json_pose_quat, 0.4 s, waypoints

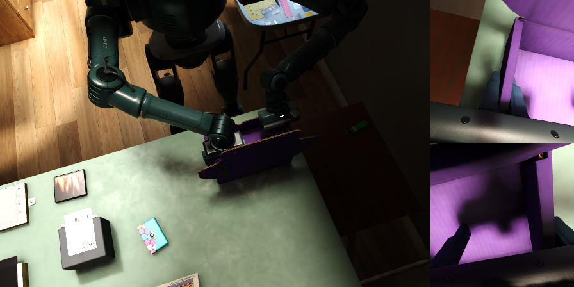R 512 -10 316, 1 2 -100, -2 -100 -2, 100. L 521 174 327, 58 2 -81, 0 -100 -2, 10. Base. Camera 854 -88 1259, -39 6 -92, 28 96 -6
{"right": {"position": [0.512, -0.010, 0.316], "rotation": [0.012, -1.000, 0.008, -0.005], "gripper": 0.100}, "left": {"position": [0.521, 0.174, 0.327], "rotation": [0.009, -0.952, 0.001, -0.307], "gripper": 0.010}, "base": [0.000, 0.000, 0.000]}

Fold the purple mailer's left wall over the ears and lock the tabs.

{"right": {"position": [0.509, -0.014, 0.395], "rotation": [0.000, -1.000, 0.012, 0.000], "gripper": 0.110}, "left": {"position": [0.521, 0.176, 0.309], "rotation": [0.024, -0.953, -0.006, -0.301], "gripper": 0.031}}
